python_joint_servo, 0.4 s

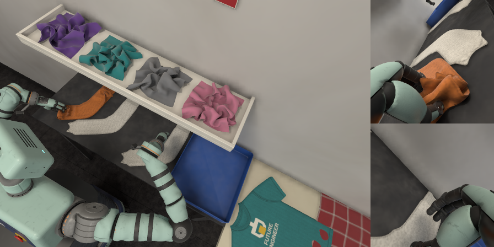R joints 54 84 -13 130 96 -101 88, 524 -279 902, 8 0 -100, 100 0 8, 43, tips 13 12 104, 18 67 105, 3 68 105. L joints 18 47 24 127 120 -98 1, 447 273 818, 16 -26 -95, -49 81 -30, 3, tips 14 -36 100, 17 -51 103, 3 -52 103. Torso joints 100. Base. Camera 230 -444 1776, 45 12 -89, 46 -88 12
right.servo_j([0.944, 1.462, -0.233, 2.277, 1.667, -1.761, 1.535])
right.gripper.move(0.043)
right.move_thumb(0.013, 0.012, 0.104)
right.move_index(0.018, 0.067, 0.105)
right.move_middle(0.003, 0.068, 0.105)
left.servo_j([0.312, 0.826, 0.427, 2.223, 2.098, -1.716, 0.019])
left.gripper.move(0.003)
left.move_thumb(0.014, -0.036, 0.100)
left.move_index(0.017, -0.051, 0.103)
left.move_middle(0.003, -0.052, 0.103)
torso.move(0.100)
base.move(0.000, 0.000, 0.000)

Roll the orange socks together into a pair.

right.move_index(0.018, 0.068, 0.105)
left.servo_j([0.312, 0.819, 0.427, 2.224, 2.094, -1.713, 0.014])
left.gripper.move(0.010)
left.move_thumb(0.013, -0.028, 0.104)
left.move_index(0.018, -0.050, 0.105)
left.move_middle(0.003, -0.051, 0.105)
